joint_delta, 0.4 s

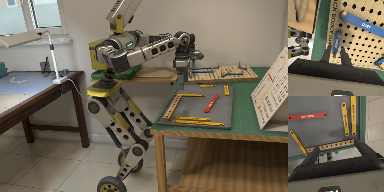R joints 90 53 -76 86 89 -104 33, 490 -310 163, 0 0 -100, 0 -100 0, 110. L joints 67 57 -65 107 -100 99 146, 428 266 70, 0 0 -100, 99 16 0, 30. Torso joints 307. Base. Camera 721 -1528 564, -32 88 -34, 95 31 -9

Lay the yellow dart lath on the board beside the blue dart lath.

R499500500501500501500500 L556373467481506531371500 B500500500
